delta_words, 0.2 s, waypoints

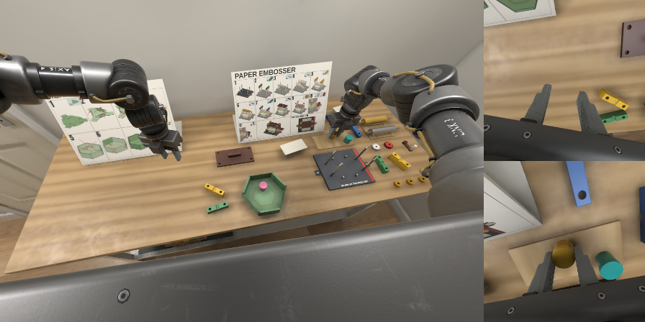R 426 651 554, -1 100 0, 99 0 14, 30. L -248 537 357, 0 100 0, 98 0 -18, 40. Base. Camera 683, 0 85 53, 100 0 0

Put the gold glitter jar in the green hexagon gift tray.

R left 10 up 49 near 1 tipaway 0 close 4 L right 0 tipaway 0 B500500500
